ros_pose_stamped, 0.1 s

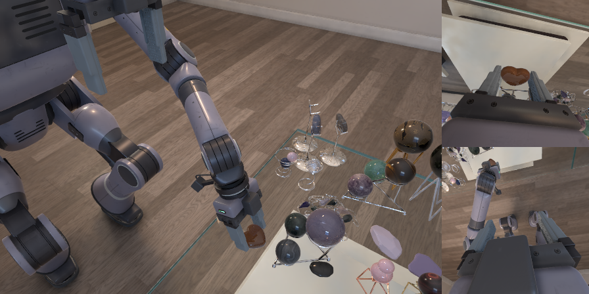R 456 21 417, 0 0 -100, 0 -100 0, 94. L 596 127 18, 35 0 -94, 0 100 0, 59. Camera 787 -199 596, -48 59 -66, 80 61 -3
right_pose: {position: {x: 0.4555, y: 0.0215, z: 0.4171}, orientation: {x: -1.000, y: 0.000, z: 0.000, w: 0.000}}
right_gripper: {position: 0.0940}
left_pose: {position: {x: 0.5955, y: 0.1267, z: 0.0184}, orientation: {x: 0.001, y: 0.984, z: 0.000, w: 0.176}}
left_gripper: {position: 0.0587}

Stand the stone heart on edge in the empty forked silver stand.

right_pose: {position: {x: 0.4578, y: 0.0162, z: 0.4125}, orientation: {x: -1.000, y: 0.002, z: -0.011, w: 0.016}}
left_pose: {position: {x: 0.5955, y: 0.1266, z: 0.0294}, orientation: {x: -0.002, y: 0.984, z: -0.001, w: 0.177}}
left_gripper: {position: 0.0487}
